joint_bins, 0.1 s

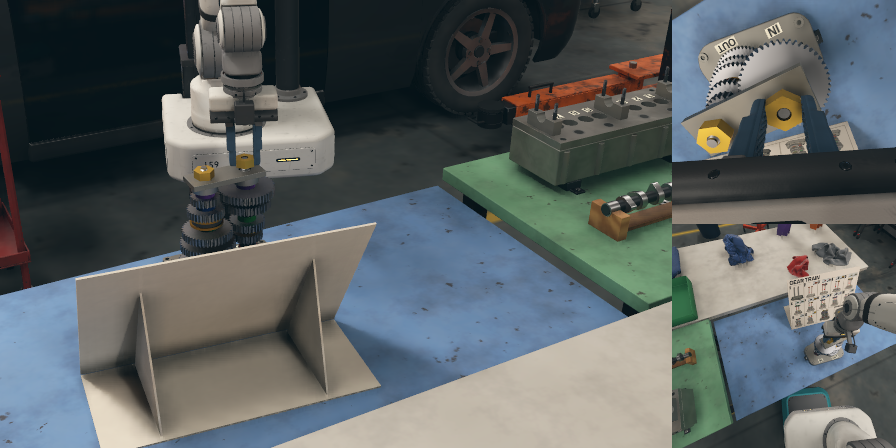R joints 0 8 128 0 45 3, 438 0 233, 0 0 -100, 4 100 0, 30. Torso joints 493. Base. Camera 1887 -135 902, -86 18 -48, 19 98 2

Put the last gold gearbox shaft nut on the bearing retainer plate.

128 128 128 128 128 171 56 128 128 128 128
